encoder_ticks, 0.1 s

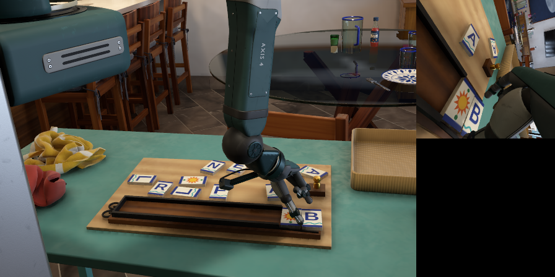R joints 16 88 101 -55 -43, 504 -144 55, 14 -47 -87, 96 29 0, 46, tips 15 5 125, 15 88 126, 6 43 74. Torso joints 943. Base. Camera -256 -573 590, 68 62 -39, 65 -76 -7
2235,3052,3193,1425,1555,46,15,5,125,15,88,126,6,43,74,943,0,0,2048

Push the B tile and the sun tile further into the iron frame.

2248,3075,3168,1384,1478,41,15,11,125,15,86,126,6,43,75,943,0,0,2048
